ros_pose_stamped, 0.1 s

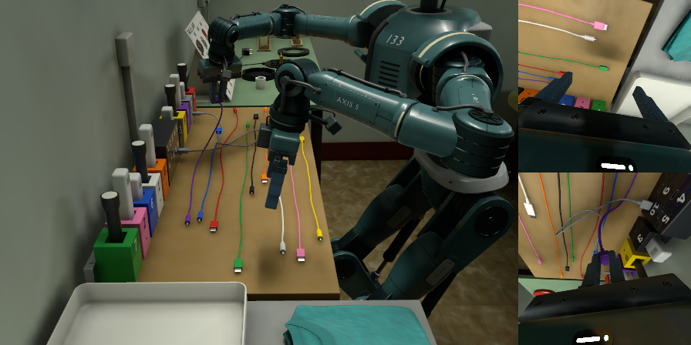R 507 -265 164, 12 -32 -94, 94 35 0, 16. L 428 328 180, 21 -3 -98, 14 99 0, 110. Base. Camera 541 1215 638, -9 -90 -43, -99 11 -2
right_pose: {position: {x: 0.5072, y: -0.2654, z: 0.1643}, orientation: {x: 0.564, y: 0.807, z: -0.098, w: 0.143}}
right_gripper: {position: 0.0158}
left_pose: {position: {x: 0.4279, y: 0.3282, z: 0.1800}, orientation: {x: 0.072, y: 0.992, z: -0.008, w: 0.106}}
left_gripper: {position: 0.1100}
base: {forward: 0.0000, left: 0.0000, turn_left: 0.000}

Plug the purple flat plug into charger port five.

right_pose: {position: {x: 0.5093, y: -0.2461, z: 0.1667}, orientation: {x: 0.491, y: 0.853, z: -0.085, w: 0.152}}
right_gripper: {position: 0.0000}
left_pose: {position: {x: 0.4279, y: 0.3282, z: 0.1799}, orientation: {x: 0.072, y: 0.992, z: -0.008, w: 0.106}}
base: {forward: 0.0001, left: -0.0001, turn_left: 0.000}
